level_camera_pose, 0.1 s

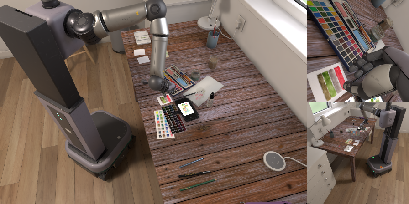R 57 835 724, 0 100 3, 68 -2 73, 16, tips 13 25 105, 20 54 105, 5 54 105, -9 34 55. Camera 1635, -2 78 63, 100 2 0
R514709431500600503568498573016t500500500i500500500m500500500r500500500

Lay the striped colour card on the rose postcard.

R514711432500600503568498573016i500500499r500499500
